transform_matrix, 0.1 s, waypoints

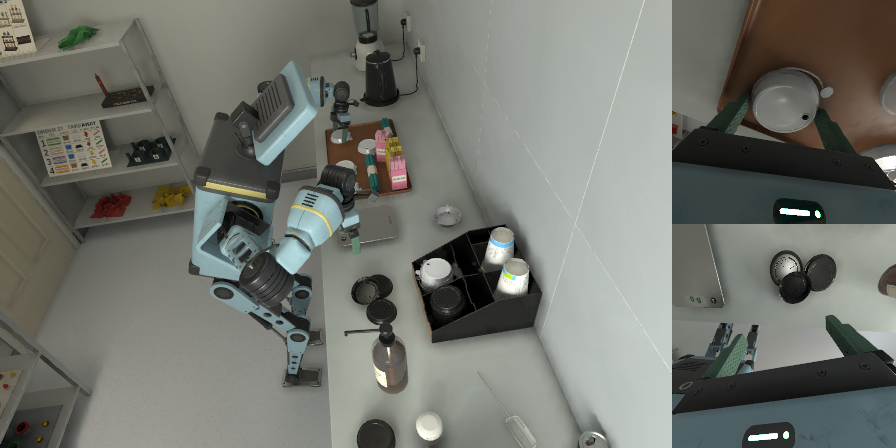R 376 -280 248, -1 0 -100, 35 -94 0, 110. L 323 593 20, -18 -8 -98, 40 -91 0, 91. Base. Camera 479 -1173 1165, -10 72 -69, 99 0 -15
right matrix: 0.936 0.352 -0.005 0.376 0.352 -0.936 -0.001 -0.280 -0.005 -0.001 -1.000 0.248; gripper: 0.110
left matrix: 0.896 0.405 -0.183 0.323 0.396 -0.914 -0.084 0.593 -0.201 0.003 -0.980 0.020; gripper: 0.091
base: 0.000 0.000 0.000

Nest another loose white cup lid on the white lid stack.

right matrix: 0.936 0.352 -0.005 0.377 0.352 -0.936 0.000 -0.280 -0.005 -0.001 -1.000 0.247
left matrix: 0.893 0.409 -0.186 0.323 0.400 -0.913 -0.084 0.593 -0.204 0.000 -0.979 0.020; gripper: 0.087
